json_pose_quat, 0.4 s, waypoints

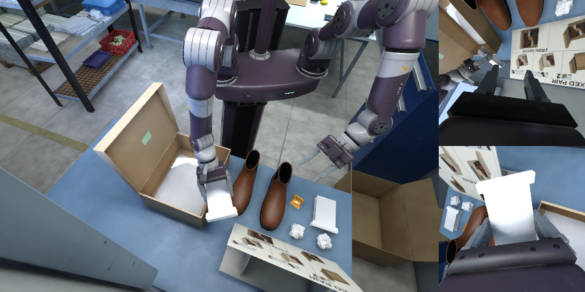R 451 -257 1001, 51 19 -84, 0 -98 -22, 83. L 473 30 1139, 17 -63 -75, 88 44 -17, 55. Base. Camera 760 -332 1727, -58 13 -80, 17 99 4
{"right": {"position": [0.451, -0.257, 1.001], "rotation": [0.105, -0.959, 0.030, -0.261], "gripper": 0.083}, "left": {"position": [0.473, 0.030, 1.139], "rotation": [0.248, 0.467, 0.812, -0.248], "gripper": 0.055}, "base": [0.000, 0.000, 0.000]}

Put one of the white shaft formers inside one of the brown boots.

{"right": {"position": [0.431, -0.183, 1.016], "rotation": [0.221, -0.920, -0.160, -0.281], "gripper": 0.082}, "left": {"position": [0.436, 0.053, 1.134], "rotation": [0.216, 0.279, 0.878, -0.323]}}
